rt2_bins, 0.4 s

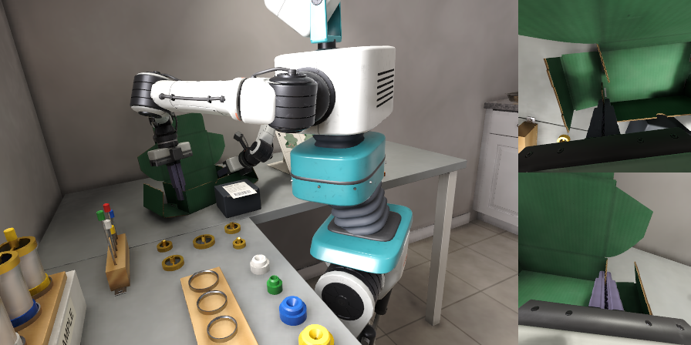R 558 -134 54, 87 -19 -45, -21 -98 0, 3. L 528 111 60, -16 3 -99, -20 -98 0, 2. Base. Camera -226 771 441, 53 -79 -32, -84 -53 -9

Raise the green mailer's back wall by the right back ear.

0 128 128 128 128 128 128 248 128 127 128 128 128 127 172 128 128 128
